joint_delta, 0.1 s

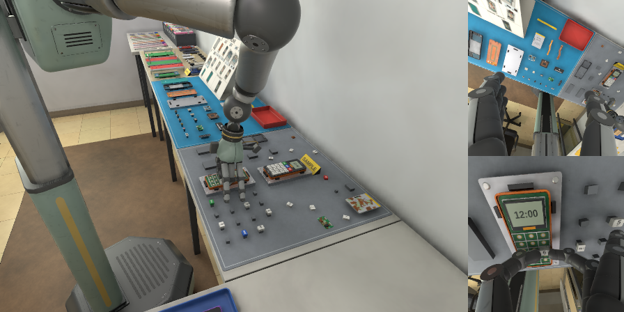R joints 80 69 -124 118 -59 -12 -116, 283 -353 27, -20 4 -98, -34 -94 3, 10, tips 0 -17 129, 23 99 133, 0 11 131, -23 95 135. L joints 130 4 -125 74 -72 47 -115, 595 52 429, 0 0 -100, 0 -100 0, 126, tips 0 76 145, 23 -74 147, 0 -74 147, -23 -74 147. Torso joints 881. Base. Camera -113 -866 557, 54 63 -56, 76 -65 0

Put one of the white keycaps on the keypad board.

R500501501495500509500498t500501499i500500500m500499499 L500500500500500500500500 B500500500
